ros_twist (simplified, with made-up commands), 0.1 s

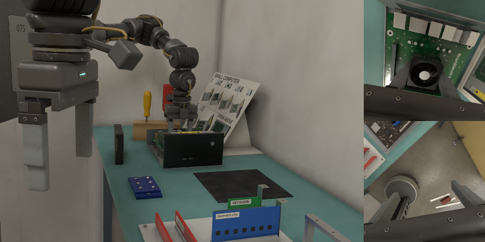R 425 -468 259, 0 0 -100, 0 -100 0, 110. L 438 431 58, 0 0 -100, 91 42 0, 56. Base. Camera 622 -879 411, -13 97 -21, 99 15 4

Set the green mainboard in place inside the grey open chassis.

right_twist: {linear: {x: 0.000, y: 0.000, z: 0.000}, angular: {x: 0.00, y: 0.00, z: 0.00}}
right_gripper: {position: 0.110}
left_twist: {linear: {x: -0.013, y: 0.013, z: -0.038}, angular: {x: 0.00, y: 0.00, z: 0.00}}
left_gripper: {position: 0.051}
cmd_vel: {linear: {x: 0.000, y: 0.000}, angular: {z: 0.00}}
